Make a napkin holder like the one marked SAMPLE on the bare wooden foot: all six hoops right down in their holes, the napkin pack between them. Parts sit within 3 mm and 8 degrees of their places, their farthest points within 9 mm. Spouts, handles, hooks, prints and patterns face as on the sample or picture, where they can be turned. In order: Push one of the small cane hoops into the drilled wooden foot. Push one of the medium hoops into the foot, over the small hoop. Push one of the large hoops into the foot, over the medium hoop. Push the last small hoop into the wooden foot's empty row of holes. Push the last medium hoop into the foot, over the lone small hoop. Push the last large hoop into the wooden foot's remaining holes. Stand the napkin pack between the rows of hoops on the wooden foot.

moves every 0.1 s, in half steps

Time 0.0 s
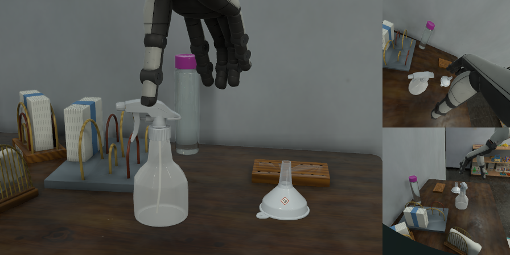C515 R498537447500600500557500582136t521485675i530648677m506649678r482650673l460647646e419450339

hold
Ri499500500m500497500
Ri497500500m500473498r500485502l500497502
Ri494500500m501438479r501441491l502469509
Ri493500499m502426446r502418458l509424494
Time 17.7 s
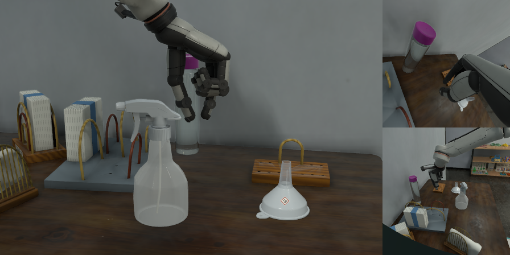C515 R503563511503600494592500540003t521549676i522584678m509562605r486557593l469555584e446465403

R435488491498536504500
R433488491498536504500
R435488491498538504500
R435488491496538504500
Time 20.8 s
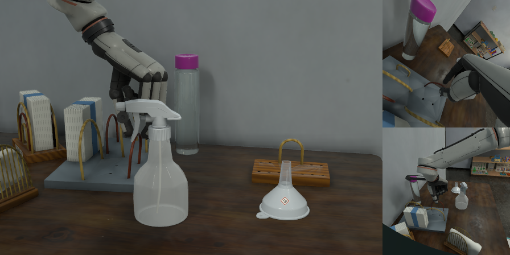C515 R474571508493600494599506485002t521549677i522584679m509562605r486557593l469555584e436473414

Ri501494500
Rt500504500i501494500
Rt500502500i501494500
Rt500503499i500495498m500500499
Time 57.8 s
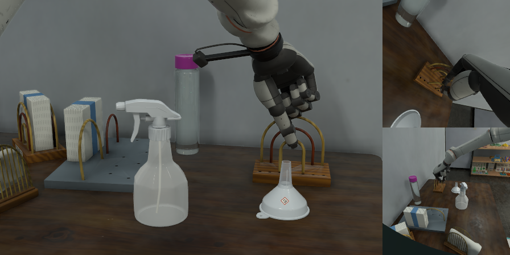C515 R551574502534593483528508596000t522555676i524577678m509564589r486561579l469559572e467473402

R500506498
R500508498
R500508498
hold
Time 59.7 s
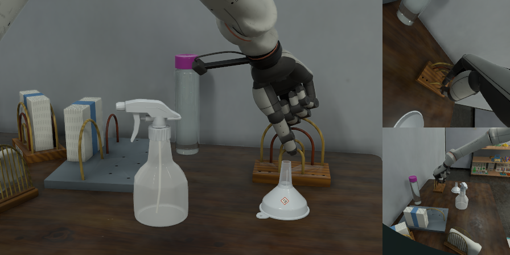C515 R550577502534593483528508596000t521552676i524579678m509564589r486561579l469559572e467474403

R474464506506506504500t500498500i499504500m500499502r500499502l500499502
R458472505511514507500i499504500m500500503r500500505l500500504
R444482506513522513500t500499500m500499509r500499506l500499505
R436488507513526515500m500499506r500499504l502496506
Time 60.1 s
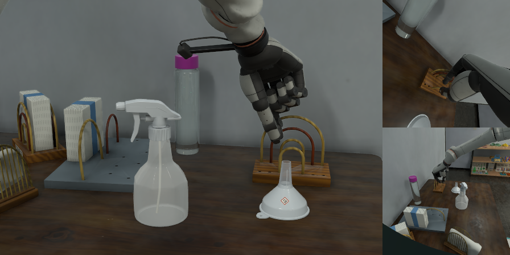C515 R541572504527595487537503593001t522550676i523583678m510563594r486561584l468559577e463469400

R434488507513528517500t500499501m500497507r500496506l502496505
R434488505513528517500m499498506r500498506l501498504
R432488507511530517500r500498505l500501504
R432488507511528517500m500501503r500500503l500500502
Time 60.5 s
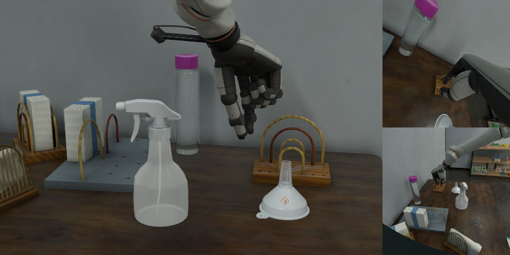C515 R526569506512599493557499582001t522549677i523584678m509560602r486557591l470555583e456465398

R434490507510528519500m500501502r500500502l500500502
R434490507510530521500m500501502
R435490509508530521500r500500501
R435488509506528520500m500501501l501500500
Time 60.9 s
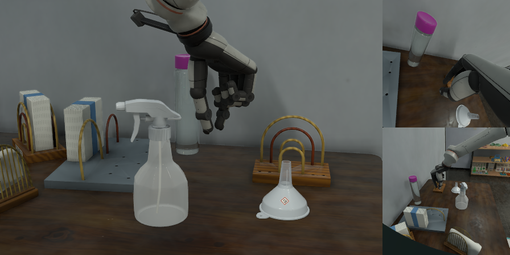C515 R511568508497600499573503568002t522549677i523584678m509561605r486557593l469555585e451462396

R435488513506528520500
R437490515504528522500
R437490517504528522500
R437490521502528522500
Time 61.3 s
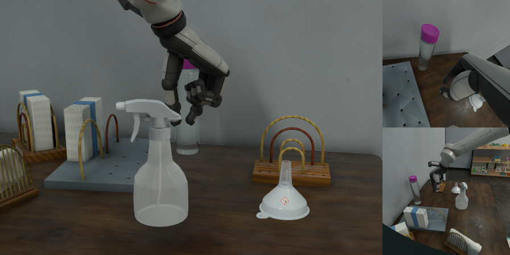C515 R496566512482598506585513550002t522549677i523584678m509562605r486557594l470555585e447462397

R440490523502526522500
R442490527500526524500
R442490533500526524500
R445490538498526524500
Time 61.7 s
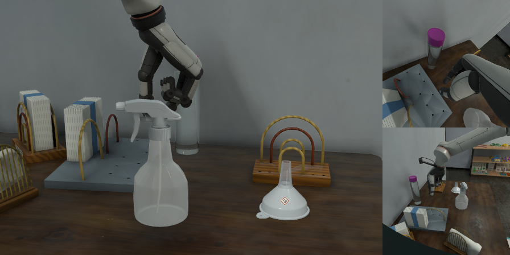C515 R482563519467594512591528532002t522549677i523584678m509562605r486557594l470555585e445464401

R445492544498526526500
R450492550498526526500
R452492556496524524500
R454494556496522524500
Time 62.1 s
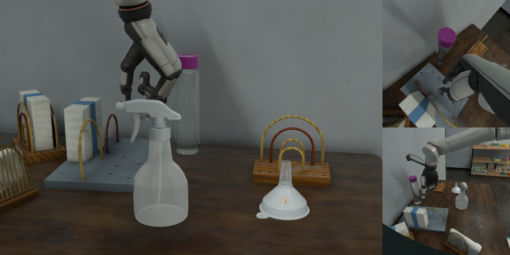C515 R469562531454587518588545513002t522549677i523584678m509562605r486557594l470555585e445472411

R458498553496520524500
R463504543496516520500
R469512535497512516500
R479516520
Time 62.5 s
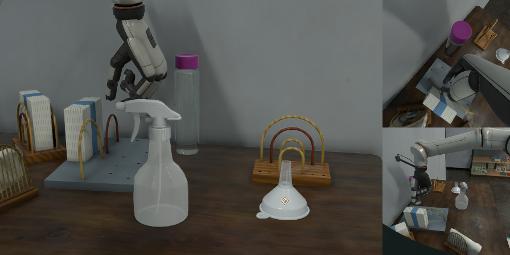C515 R460563541444580522582558499002t522549677i523584678m509562605r486557594l470555585e446483422

R490514507500502504500
hold
R500500498
hold
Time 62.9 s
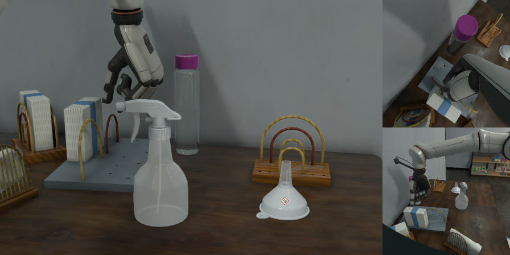C515 R459565542443579522581559498002t522549677i523584678m509562605r486557594l470555585e446485423

hold
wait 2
R504496496
hold
hold
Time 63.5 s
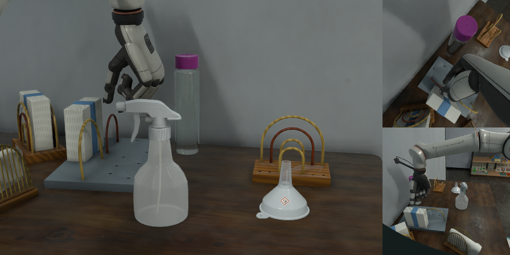C515 R459565542443579522581559498002t522549677i523584678m509562605r486557594l470555585e446485423

hold
R498504498
R494512500502500500500
R490524501
R488530501
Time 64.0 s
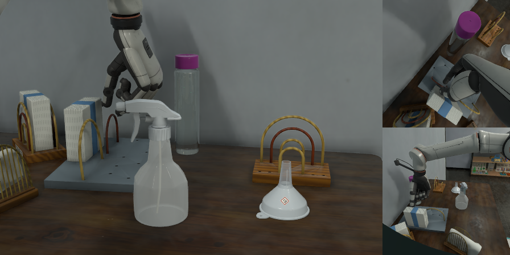C515 R458568543443579523581559499002t522549677i523584678m509562605r486557594l470555585e446485423

R490526501
R494516500
R498504498
hold
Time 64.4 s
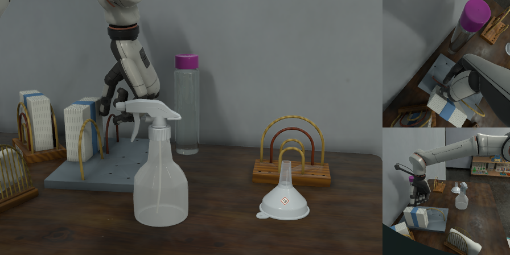C515 R456572543443579523581559499002t522549677i523584678m509562605r486557594l470555585e445486424

R500496498
hold
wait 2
R500500498t500506500i500496501
R500502498
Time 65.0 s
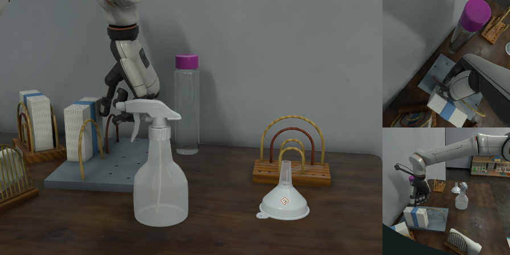C515 R456573543443579523581559499000t522552677i523582679m509562605r486557594l470555585e445486424

R500502498t500506500i501494500
Rt500505500i501493500
Rt500502499i501496499
Rt500506497i501493497m500500498r500500498l500500498
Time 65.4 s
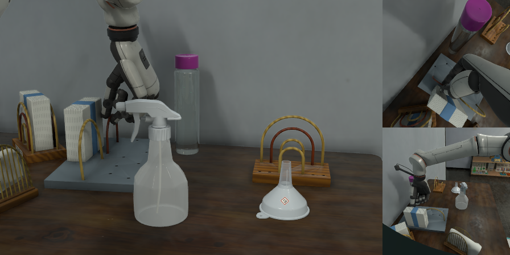C515 R456573544443579523581559499000t522553678i524576679m509562605r486557594l470555585e445486424

Rt501511496i501491496m500499495r500500496l501500496
Rt501516495i501493496r500500496
Rt501515496m500500495r500500496l501501496
Rt502514496m500500495r500500496l501501496
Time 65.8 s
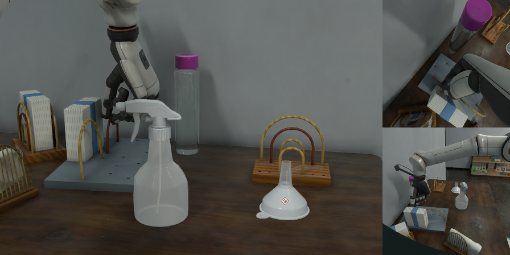C515 R456573544443579523581559499000t521557676i523578679m509562599r486557588l470556579e445486424

R500496498500502500500t502510497i502489496m500500496r500501496
R500490498t501509497m500500496r500501496l500501497
R500480498498502500500m500500496r499501496l500501497
R500466498496504500500m500500496r499501496l500501497
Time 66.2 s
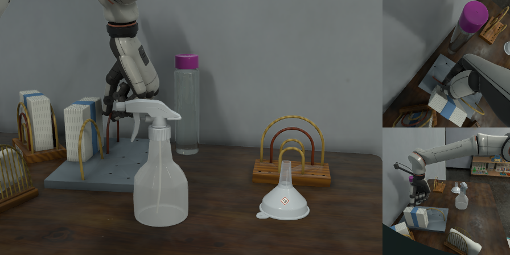C515 R456570544443579523581559497000t522557676i523578679m509562593r486558583l470557575e445486424

R502460496494506500500m500501496l500501497
R515458485494512496500r500502498l500501498
R532462469492518495500m500502498r500502498l500501499
R549470458491526493500
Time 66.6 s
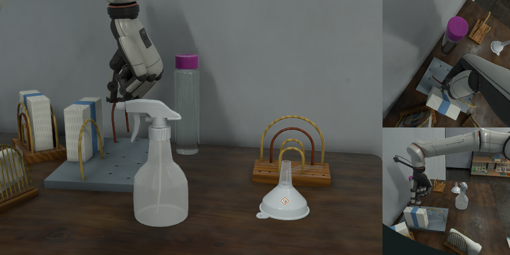C515 R461562540448582525581556484000t521557676i523578678m509564590r486560580l469559573e445485423

R558480451489530493500m500501499r499502499
R560484449489534491500
R562484449489534491500
R564484451491534493500
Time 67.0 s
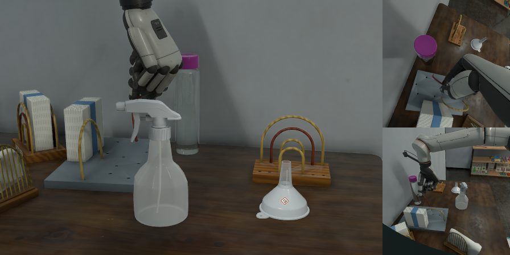C515 R475559530460586531577550461000t521557676i523578678m509564589r485561580l469559573e447480419

R565486453491534493500
R565486457493536492500
R565488459495536492500
R567488461495536492500
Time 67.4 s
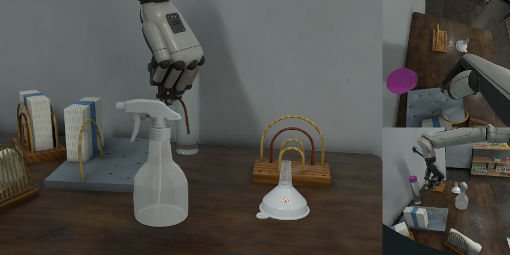C515 R490556521474589537566544440000t521557676i523578678m509564589r485561580l469559573e449477416

R567486463498536494500
R567486465500538496500
R568486467500536496500
R568486469502536496500
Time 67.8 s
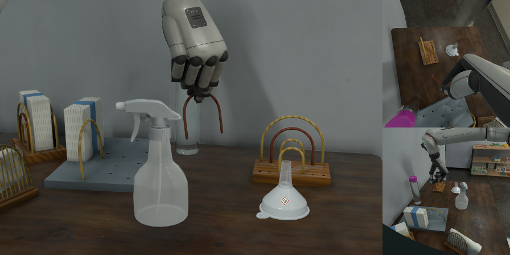C515 R505554515488590543548543424000t521557676i523578678m509564589r485561580l469559573e454477414

R568486471504536496500
R570484471506536498500
R566488471506534498500
R568488473506534498500t502510497
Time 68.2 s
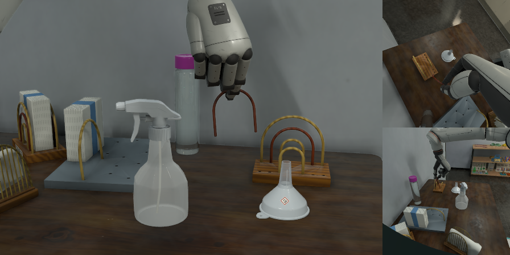C515 R521551509502588548527545415000t521557676i523578678m509564589r485561580l469559573e459478413

R568486473508536497500
R568488473510536499500
R566488473512534499500
R568494473514532499500
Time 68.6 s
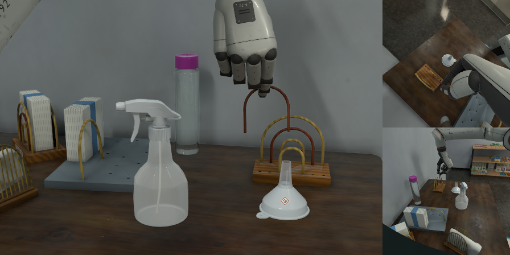C515 R537548504516584552504552415000t522557676i523578678m509564589r485561580l469559573e465480411

R566506473514532499500
R552536478512524501500
R535564485510518501500
R517570491506510500500
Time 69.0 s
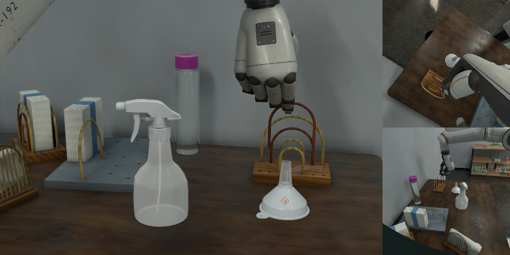C515 R548558500525580555489559420000t522557676i523578679m509564589r485561580l469559573e470481409

R504558496
R498538496
R498524496
R498510498
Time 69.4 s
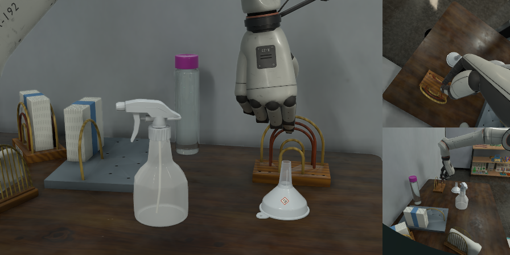C515 R548566500525579556490559420000t522557676i523578678m509564589r485561580l469559573e471481409

hold
hold
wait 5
R500500498502500500500
R500502500504498500500
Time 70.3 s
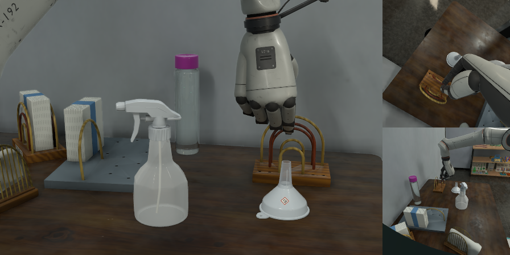C515 R548566500525579556490560420000t522557676i523578678m509564589r485561580l469559573e470481409

R500504500504498500500t503509497
R500506498504498500500
R502506498504498500500
R502504498504498500500
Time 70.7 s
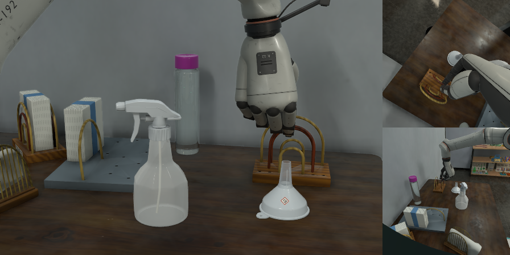C515 R548568501525577558491562422000t523556676i523578678m509564589r485561580l469559573e470480408

hold
hold
R498500498502496496500
R498502498502492494500
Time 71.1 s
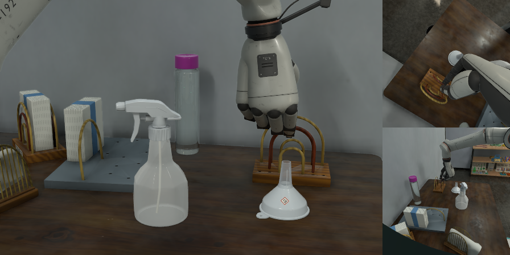C515 R548568501525576560493563423000t523556676i523578678m509564589r485561580l469559573e470479407

R498502498
R500502498
R500504498
R500506498
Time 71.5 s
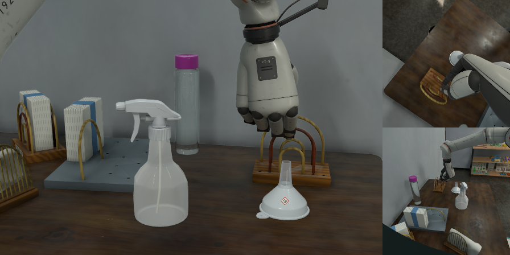C515 R548569501524576561496563423000t523556676i523578678m509564589r485561580l469559573e469478407

R500508498
R500510498
hold
hold
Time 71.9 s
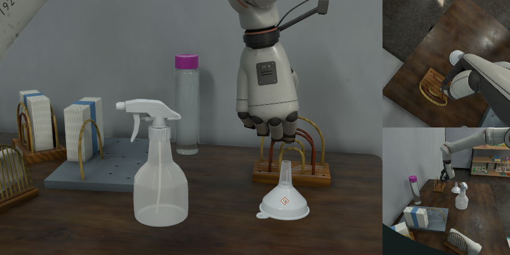C515 R548571501524576561496563423000t523556676i523577678m509564589r485561580l469559573e470479407

hold
R500504498
R500508498
R498512498
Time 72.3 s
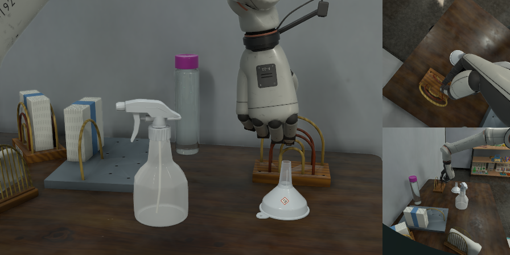C515 R548573501524576561496563423000t523556676i523577678m509564589r485561580l469559573e470479407

R498510498
R500506498
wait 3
Rt500506498i500496498
R498500498t499500500i500501500
R498498498t500499500
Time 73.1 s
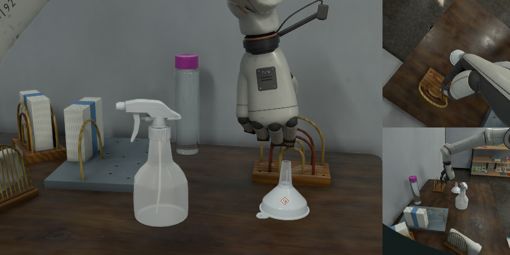C515 R548574501524576561496563423000t523554677i523577678m509564589r485561580l469559573e470479408

Rt500499500i500502500
R498494496t501498500i500503500
R498492494t500498500i499503500
R497486490t500496500i499506501m500497504r500497504l500499502
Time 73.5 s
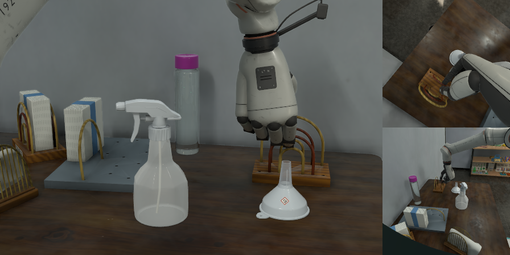C515 R548573501524576561496563423000t523552677i523579678m509564589r485561580l469559573e470479407

R497480488t499497500m500499505r501496505l501497508
R495466482i499503500m500499510r500498508l500499506
R488454481498498498500m500500507l501499503
R469454490492490495500r500500503l501500502
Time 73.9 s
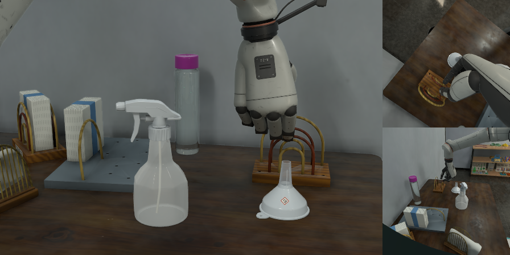C515 R546566497524576561497563422002t522549677i522584678m509562599r486558588l469557579e467474404

R448462504485482489500m499500503r500500503l501500502
R433476511481478487500t499500500m499500503r500500503l500500502
R427484514479476486500m500500503r500500503l500500502
R427488514477474486500m500500503r500500503l500500502
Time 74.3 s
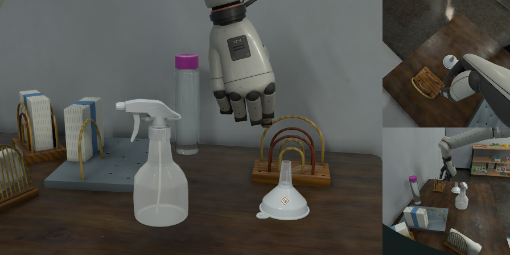C515 R534561499522581554515552416002t521549677i522584678m509562603r486557591l469556582e459471404

R425490512477472488500m500500503l501500502
R425490512479474488500
R427490512479474488500l501499501
R425490514479472490500
